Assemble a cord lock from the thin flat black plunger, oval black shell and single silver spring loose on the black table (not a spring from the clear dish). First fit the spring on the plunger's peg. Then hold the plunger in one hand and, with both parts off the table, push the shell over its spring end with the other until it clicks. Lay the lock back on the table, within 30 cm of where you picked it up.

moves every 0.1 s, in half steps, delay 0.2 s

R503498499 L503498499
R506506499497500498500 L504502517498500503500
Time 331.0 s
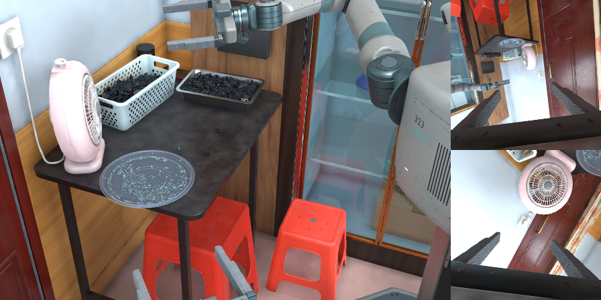C534 R460647604401507488514533407128e594648664 L478670418463507593407501463128e574707377

R509522497494502494491 L503510543497500508490
R515542495487502487500 L506520580494502517500
R519560493481504481481 L507530614489502524485
R524576492472508473500 L508536639486504534500
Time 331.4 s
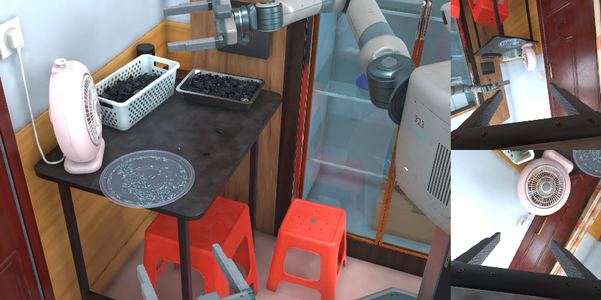C534 R461650604401510489514530406119e594648664 L478672424463507593407497463118e574710379

R527590491466510464488e494494498 L509540653481504540486
R530596491460514458500e487498499 L510542658479504548500
R530596491458518454488 L509542660478504553485
R531594489456522453500 L509542660476504556500
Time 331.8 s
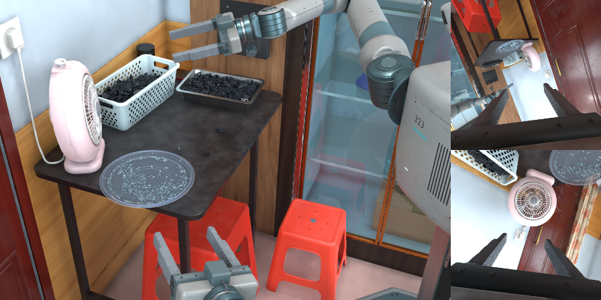C534 R465666602405529491512506401084e594647664 L479680452463509592411469467076e574721389

R531590492458526454487 L509542660475506558485
R531588492460528455500 L509540660474506559500
R530584493463532455488e453508496 L511540661473506561486
R530584493463534455500e447514494 L511540661472506563500
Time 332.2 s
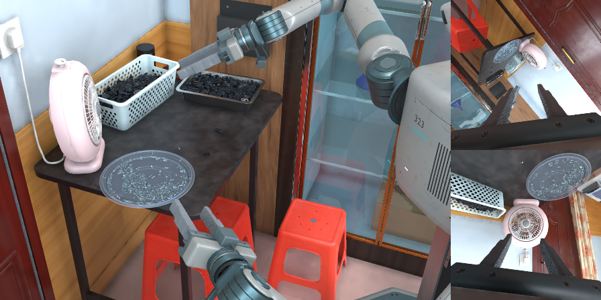C534 R469682601414551494495480402059e590646664 L480687479463510592426437477046e572731403

R530582493464538456488e442518494 L511542661471508564485
R531582492468540458500e439518492 L509542660471508564500
R533582493470542457488e435520489 L509542660472508563485
R533582493472544458500e434526488 L509542660473508561500
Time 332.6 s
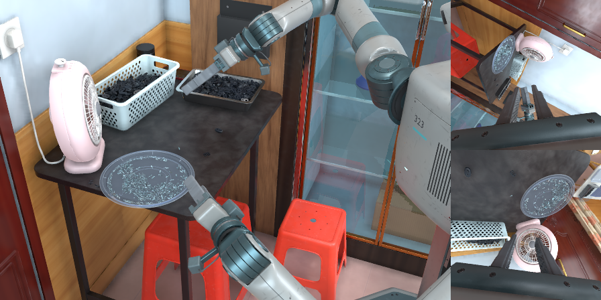C534 R474696600429570499467465412035e581648663 L481695507463511592454412492017e571736417

R533582493474548459500 L509542660473508561500
R533586493478548460500 L511542661473506556500
R532590494482550462500 L510542658474506555500
R528586494486546467500 L508542657476506551500
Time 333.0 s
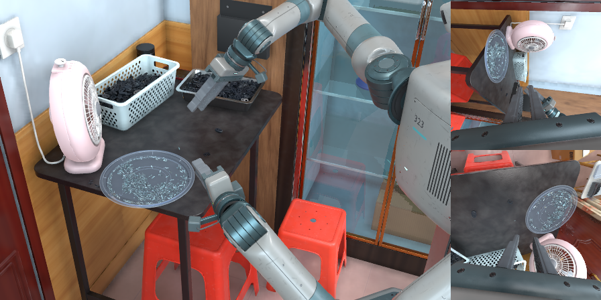C534 R479711599448585504437465431034e571652661 L483702534463512592487401508015e569739432

R524580496490542472500 L506546654480506546500
R518570497494534477500 L503550640482506539500
R516562498496528481500 L498554618485504531500e489488569
R511552498497520486500 L492552590488502523500e482480539
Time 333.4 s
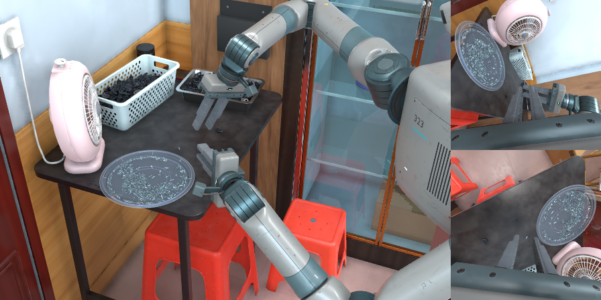C534 R482723599462592508419472449034e561657659 L483709557463513592511402518015e567739447

R508542498498516489500 L488550563492502516500e480480520
R506528499 L491538537495500511500e485484509
R503512499499506497500 Le493492507
R503502499 L500504504499500502500
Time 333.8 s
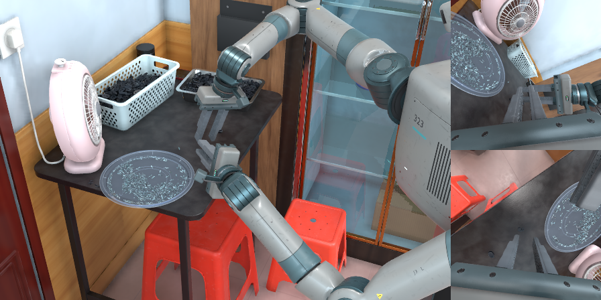C534 R484732599471595510412477458034e557659657 L481718570462513592524406524015e565736452

hold
hold
hold
hold
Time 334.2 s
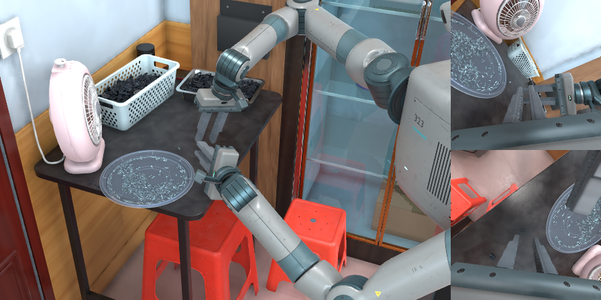C534 R484732599471595511412477459034e557659657 L481719571462514592524406524015e564735452

L503498499
R503496499 L504496498
R504494498 L506496499
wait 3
R501500498499498497500
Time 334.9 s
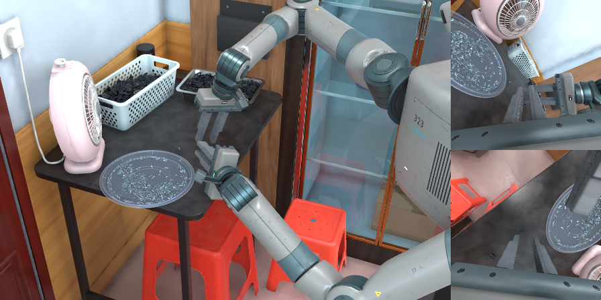C534 R484732599471595511412477459034e557659657 L481718571462514592524406524015e564736452

R506514494495496485500
R508532491491492470500
R512544489488490459500
R512546489486488455500
R511540490489492465500
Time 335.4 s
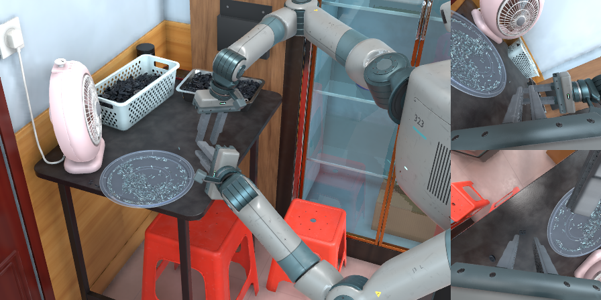C534 R484735598480598507411485457034e553661655 L482718571462514592524406524015e565736452

R508532495492494478500
R506524499
R506516499
R503508499
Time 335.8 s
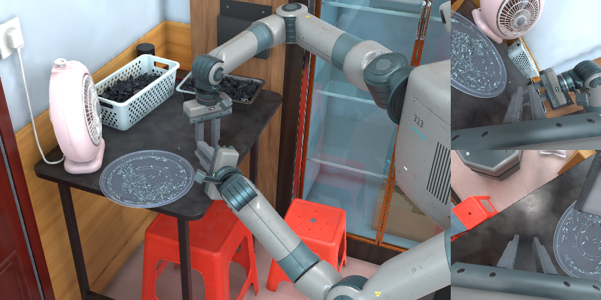C534 R486743597500600500412500453034e549665653 L481718571462514592524406524015e564736452

hold
R501500498
hold
hold
R501500498500500500465
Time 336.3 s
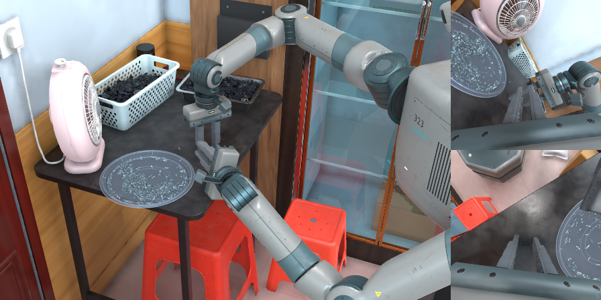C534 R486744597500600500412500453034e549665653 L482718571462514592524406524015e565736452

hold
hold
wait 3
R501478498499514502500
R499458497498530503500
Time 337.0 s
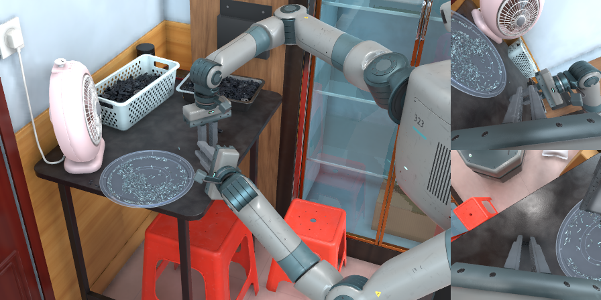C534 R486744597500600500412500453018e549665653 L482718571462514592524406524015e564736452

R498446496495558504500
R497448493492580505500
R497456491491596503500
R495462490489602502500
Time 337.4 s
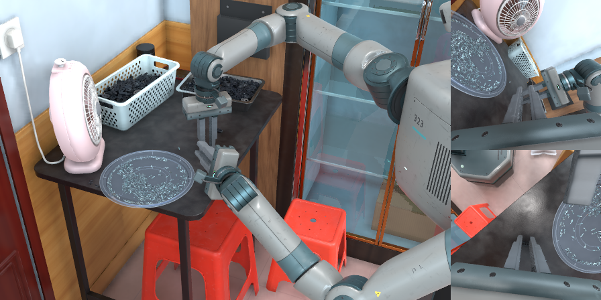C534 R485737596498600498402497479018e550663654 L481718571462514592524406524015e564736452

R494466487487604501500
R493470486486606500500
R491472485484606499500
R491474485484606499500
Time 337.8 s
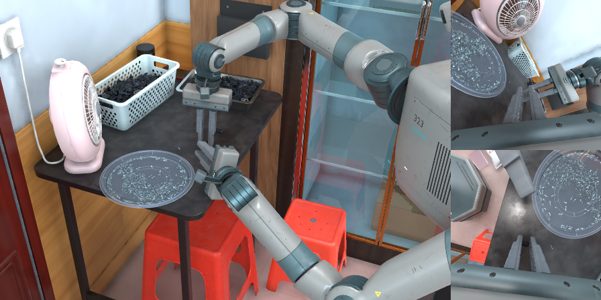C534 R484732594494600494407497538018e552662655 L481718571462514592524406524015e565736452

R489476484482604498500
R490476482481604497500
R489478481479604496500
R489478481478604493500
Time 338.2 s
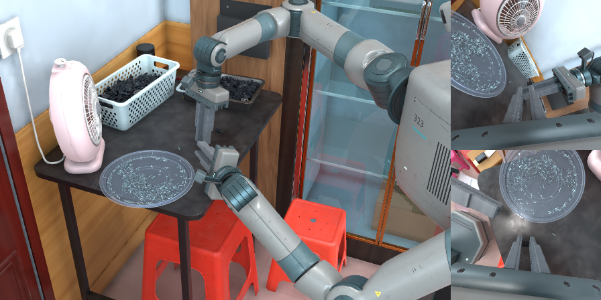C534 R482727591489599488453505588018e553661655 L481718571462514592524406524015e565736452

R489480481478604493500
R490480479477604492500
R490480475475604491500
R491480473473604490500
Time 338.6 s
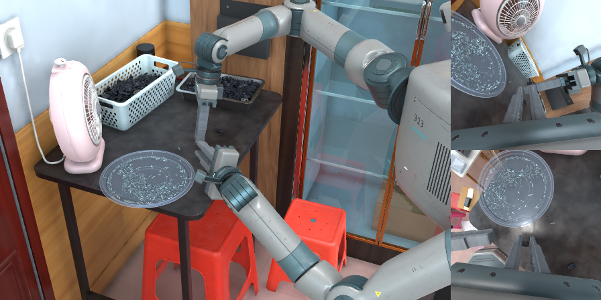C534 R479724588484597484511518598018e554660656 L481718571462514592524406524015e565736452

R493480470473602487500
R496482469471602486500
R499482464469602485500
R504482460471596486500
